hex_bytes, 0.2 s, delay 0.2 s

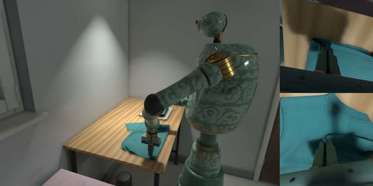R 121 662 1292, 1 100 1, 98 -1 20, 4. L 77 672 919, -1 100 0, -94 -1 35, 3. Base. Camera 704, 0 30 95, 100 -2 0

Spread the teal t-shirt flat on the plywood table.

8097F984D800800800F188087FF821800800800FEF800800800
